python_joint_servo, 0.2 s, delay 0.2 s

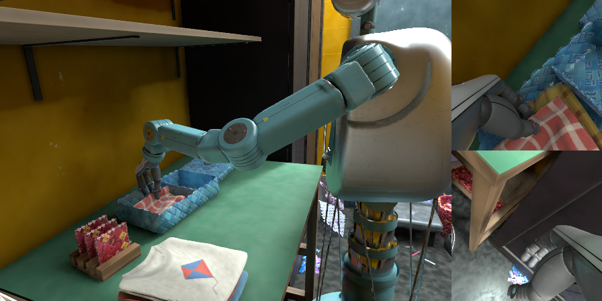R joints 0 93 -74 126 -14 -34 102, 141 -401 733, -34 0 -94, 94 0 -34, 42, tips 15 18 124, 21 75 126, 4 75 125. L joints 63 26 -47 58 45 -68 12, 641 258 853, -18 2 -98, -97 14 19, 0, tips 15 -37 126, 21 -51 126, 5 -51 127. Torso joints 309. Base. Camera 83 973 1258, 38 -88 -30, -92 -38 -5
right.servo_j([0.005, 1.631, -1.289, 2.207, -0.241, -0.597, 1.787])
right.gripper.move(0.042)
right.move_thumb(0.015, 0.018, 0.124)
right.move_index(0.021, 0.075, 0.126)
right.move_middle(0.004, 0.075, 0.125)
left.servo_j([1.093, 0.453, -0.817, 1.020, 0.792, -1.179, 0.209])
left.gripper.move(0.000)
left.move_thumb(0.015, -0.037, 0.126)
left.move_index(0.021, -0.051, 0.126)
left.move_middle(0.005, -0.051, 0.127)
torso.move(0.309)
base.move(0.000, 0.000, 0.000)

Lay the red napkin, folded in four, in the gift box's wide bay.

right.move_thumb(0.015, 0.018, 0.125)
left.servo_j([1.092, 0.446, -0.817, 1.005, 0.786, -1.161, 0.205])
left.move_thumb(0.016, -0.050, 0.122)
left.move_index(0.021, -0.042, 0.123)
left.move_middle(0.005, -0.044, 0.124)
